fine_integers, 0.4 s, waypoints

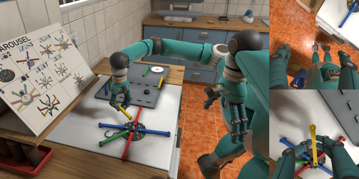R 593 -198 56, 0 -1 -100, -94 -34 0, 7, tips 0 -13 145, 12 11 147, -12 11 147. L 346 136 206, 0 0 -100, 0 -100 0, 126, tips 0 75 145, 12 -74 147, -12 -74 147. Base. Camera 707 483 589, -22 -82 -54, -97 26 -1
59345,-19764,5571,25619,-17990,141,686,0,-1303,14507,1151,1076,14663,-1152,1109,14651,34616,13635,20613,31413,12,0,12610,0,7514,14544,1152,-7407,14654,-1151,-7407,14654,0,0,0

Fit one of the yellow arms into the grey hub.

59490,-19130,4676,25311,-18526,223,0,0,-30,13944,1152,82,14264,-1152,115,14253,34603,13598,20620,31407,13,0,12610,0,7515,14544,1151,-7407,14654,-1152,-7407,14654,6,17,1
